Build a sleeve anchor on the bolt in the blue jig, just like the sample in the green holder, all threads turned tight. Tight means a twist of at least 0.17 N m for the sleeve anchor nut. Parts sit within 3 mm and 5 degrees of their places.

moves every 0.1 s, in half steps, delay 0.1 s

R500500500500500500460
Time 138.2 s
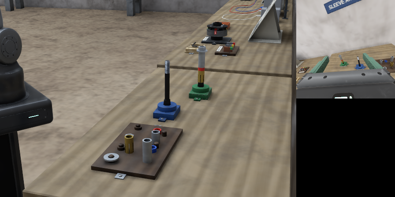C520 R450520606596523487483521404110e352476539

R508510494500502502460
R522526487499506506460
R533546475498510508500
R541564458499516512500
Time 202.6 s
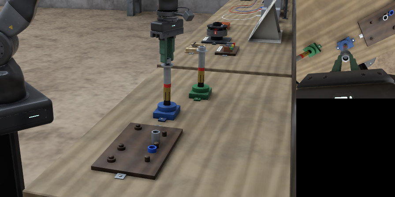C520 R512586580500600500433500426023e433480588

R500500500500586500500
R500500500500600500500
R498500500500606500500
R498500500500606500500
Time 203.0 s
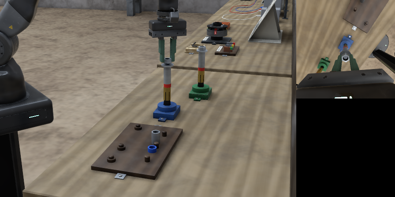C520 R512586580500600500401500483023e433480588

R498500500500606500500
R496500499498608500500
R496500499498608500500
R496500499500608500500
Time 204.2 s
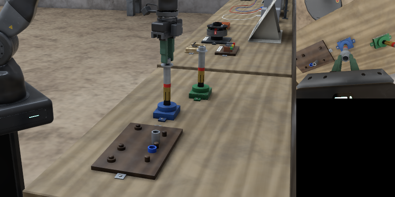C520 R512586580500600500574500567023e433480588

R498500500500608500500
R498500501500608502500
R498500501500606500500
R496500499500606500500
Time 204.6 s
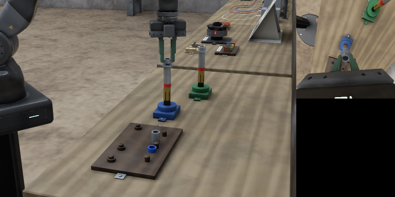C520 R513586580500600499600500501023e433480589

R496500499502608500500
R498500500502608500500
R498500501500604500500
R498500501500596500500
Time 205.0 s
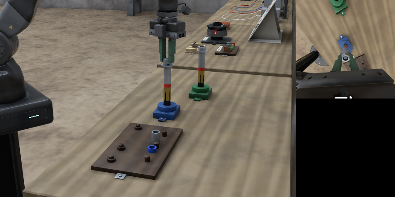C520 R512586579500600500569500428023e433480588

R498500501500570500500
R498500500502534500500
hold
hold
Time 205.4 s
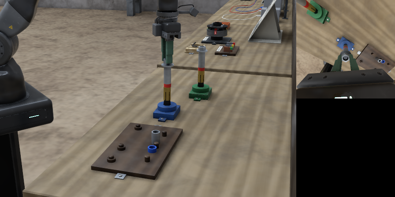C520 R512586579500600500533500406023e433480588

hold
R498500501500498500511
hold
hold
hold
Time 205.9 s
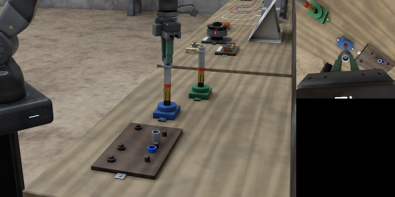C520 R512586580500600499534499406029e433480589

hold
hold
R498498500500480500500
R498498500500442500500
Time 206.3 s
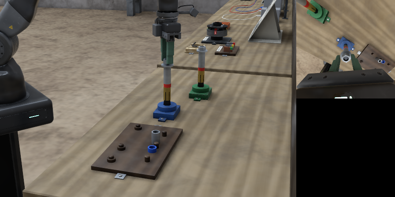C520 R512587580500600500540500408034e433480589

R498498500500414500500
R496498499500400500500
R496498499500394500500
R498498500502394500500
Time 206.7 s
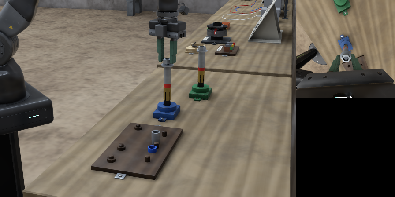C520 R512586580500600499586500449034e433480589

R498498500502394500500
R498500500500392500500
R498500500500392500500
R498498500500394500500
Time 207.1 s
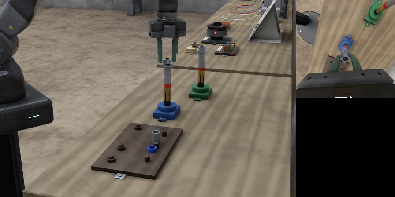C520 R512587580500600500592500538034e433480588

R498498500500394500500
R498498500500392500500
R498498500500392500500
R498498500500394500500
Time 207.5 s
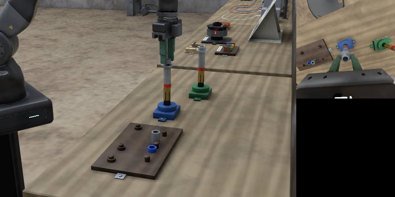C520 R512586580500600500544500590034e433480588

R496500501500394500500
R498500501500392500500
R498498500500392500500
R498498500500394500500
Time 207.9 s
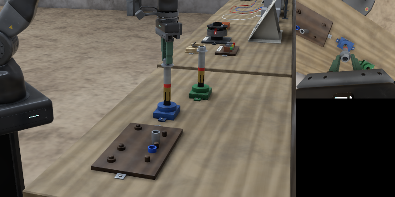C520 R512586580500600500464500593034e433480589

R498498500500394500500
R498498500500392500500
R498500500500392500500
R496500499500394500500
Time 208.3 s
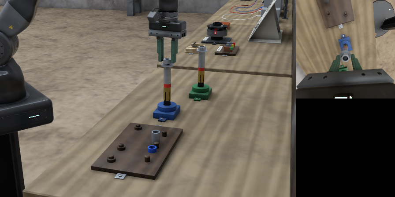C520 R512586580500600500407500537034e433480589

R496498499500394500500
R498498500500392500500
R498498500500396500500
R498498500500404500500
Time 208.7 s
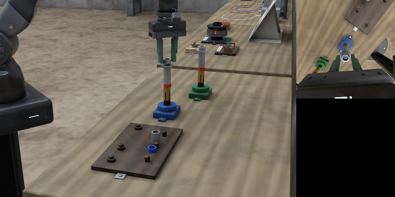C520 R512587580500600500410499457034e433480589

R498498500500430500500
R498498500500468500500
hold
hold
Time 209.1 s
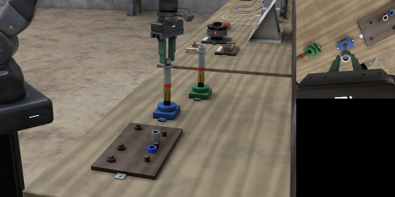C520 R512586580499600499435499424034e433480589

R498500500500500498466
hold
hold
hold
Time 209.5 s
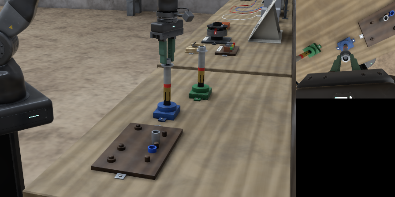C520 R512587580500600500435500424024e433480589

hold
hold
R498498500500520500500
R498498500500558500500
R498498500500588500500
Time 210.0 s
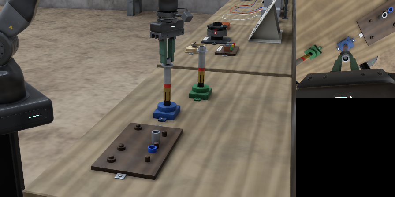C520 R512587580500600500421500439023e433480589

R498498500500600500500
R498498500500604500500
R496498499500606500500
R496498499500608500500
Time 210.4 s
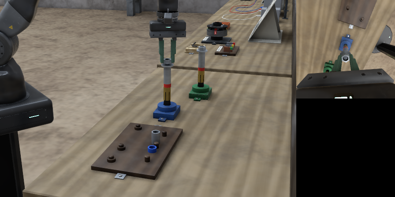C520 R512587580500600500400500503023e433480589

R498498500500608500500
R498498501500608500500
R498498501500608500500
R496498499500606500500
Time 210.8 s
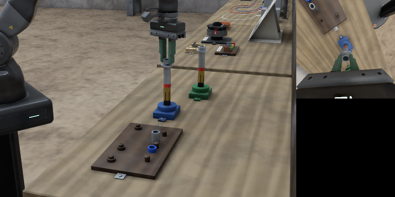C520 R512587580500600500443500582023e433480589

R496498499502606500500
R496498499500608500500
R498498501500608500500
R498498501500606500500
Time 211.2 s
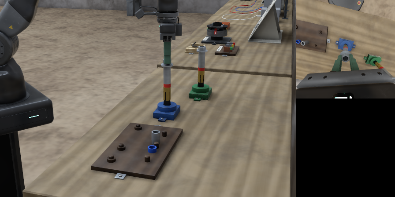C520 R512587580500600500512500599023e433480588

R498498500500606500500
R498498500502608500500
R496498499502608500500
R496498501500608500500
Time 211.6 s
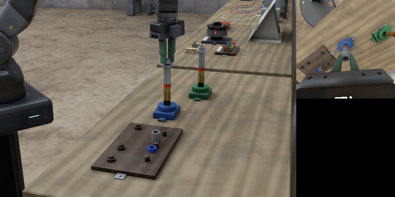C520 R512587579500600500586500550023e433480588

R496498501500608500500
R498498501500606500500
R498498500500606500500
R498498500502608500500
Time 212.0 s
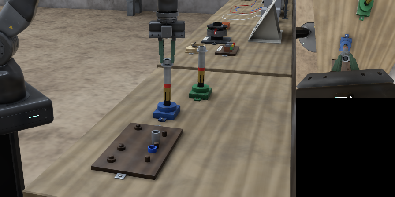C520 R512587580500600499598500481023e433480589

R498498500502608500500
R498498501500602500500
R498498501500596500500
R496498501500572500500
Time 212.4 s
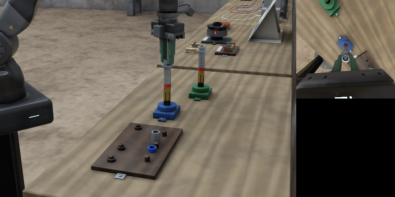C520 R512587580500600500555500416023e433481589

R496498499500534500500
hold
hold
R498498501500500500511
hold
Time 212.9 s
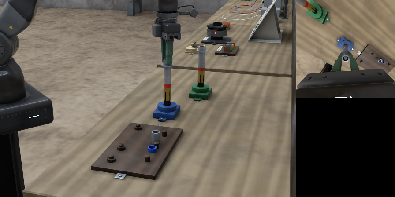C520 R512587580500600500533500406023e433480589

hold
R498498500
R498498500502492500500
R498498500502460500500
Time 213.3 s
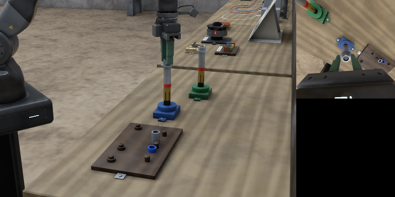C520 R512587580500600500534500406034e433480589

R498498500500426500500
R498500500500406500500
R496500499500396500500
R496498499500394500500
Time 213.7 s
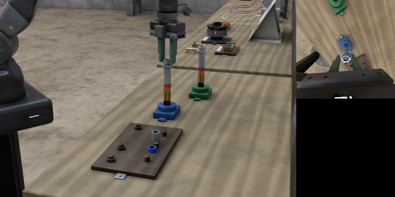C520 R512587580500600500586500449034e433481588

R498498500500394500500
R498498500500392500500
R498498500500392500500
R498498500500394500500
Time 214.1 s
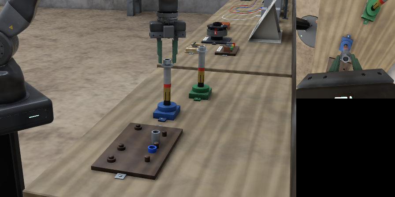C520 R512587580500600500598500519034e433481589

R498498500500394500500
R498500500500392500500
R498500500500392500500
R498498500500394500500
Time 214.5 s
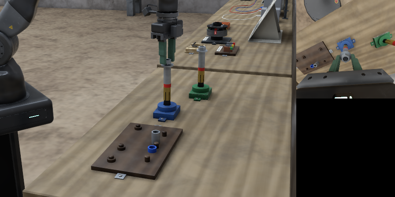C520 R512587580500600500553500585034e433481589

R498498500500394500500
R496498499500392500500
R496498499500392500500
R498498500500394500500
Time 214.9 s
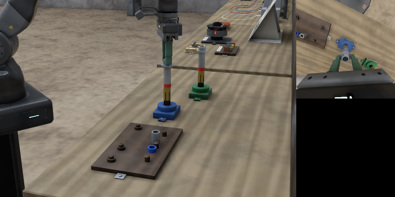C520 R512587580500600500474500596034e433480588

R498498501500394500500
R498500501500392500500
R498498500500392500500
R498498500500394500500
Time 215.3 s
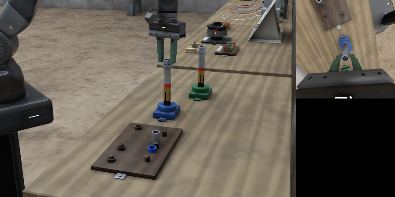C520 R512587580500600500411500546034e433480589

R498498500500394500500
R498500500500392500500
R498500500500394500500
R498498500500400500500
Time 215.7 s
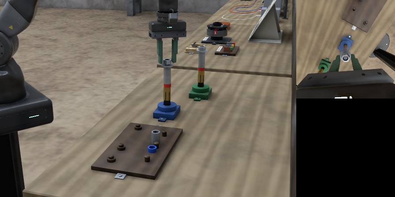C520 R512587580500600500406500466034e433481589

R498498500500412500500
R498498500500448498500
hold
R496498499500498500500
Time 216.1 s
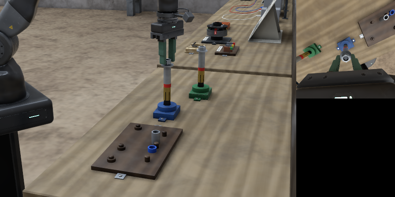C520 R512587580500600500435500424034e433480588

R496498499500500500466
hold
hold
hold
R498500500
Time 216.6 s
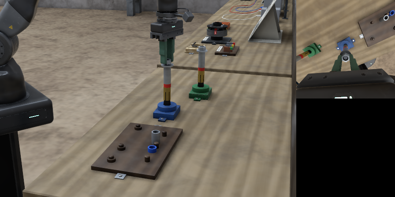C520 R512587580500600500435500424023e433480588

hold
R498500500500506500500
R498500500500538500500
R498500500500574500500
R498500500500596500500
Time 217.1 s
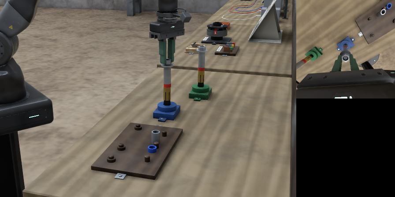C520 R512587580500600500421500439023e433480588

R498500500500604500500
R498500500500606500500
R498500500500606500500
R498500500500608500500
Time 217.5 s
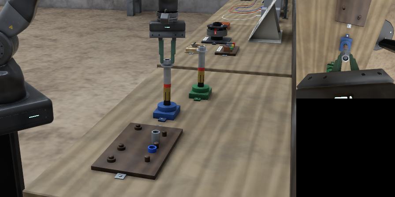C520 R512587580500600500401500514023e433480588

R496500499500608500500
R496500499500608500500
R496500499500606500500
R498500500500606500500
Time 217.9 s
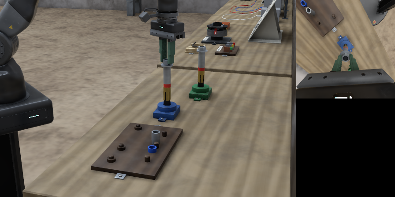C520 R512587580501600500451500587023e433480588

R498500500500608502500
R498500500500608502500
R496500499500606500500
R496500501500606500500
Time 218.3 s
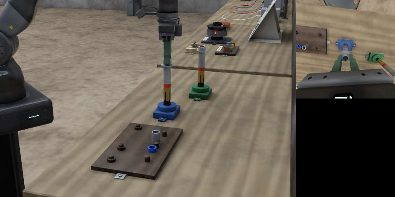C520 R513587580500600500522500598023e433481588

R496500501500608500500
R498500501502608500500
R498500500502608500500
R498500500502608500500
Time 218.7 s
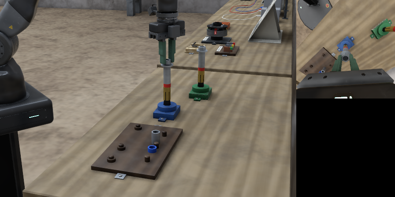C520 R512587580501600500586500550023e433480589

R498500501502606500500
R498500501500606500500
R498500501500608500500
R496500499502608500500
